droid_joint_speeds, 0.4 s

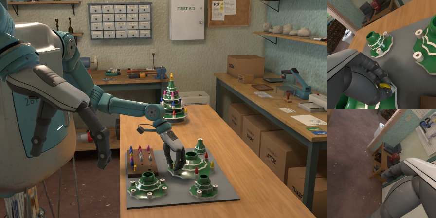R joints 48 67 -17 119 68 -96 33, 429 -371 413, 0 0 -100, 100 0 0, 96, tips 15 -12 123, 21 106 124, 4 106 125. L joints -5 40 -2 96 54 -52 -25, 396 372 44, 0 0 -100, -91 41 0, 6, tips 16 -37 124, 24 -57 125, 7 -58 125. Torso joints 510. Base. Camera 707 -797 619, -28 92 -28, 96 28 -2

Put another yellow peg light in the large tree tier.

[0.00, 0.00, 0.00, 0.00, 0.00, 0.00, 0.00, 0.00, 0.000, 0.000, 0.000, 0.000, 0.000, 0.000, 0.000, 0.000, 0.000, 0.00, 0.00, 0.00, 0.00, 0.00, 0.00, 0.00, 0.88, 0.000, 0.008, 0.001, 0.000, -0.011, 0.001, 0.000, -0.011, 0.000, 0.000, 0.000, 0.000, 0.000]
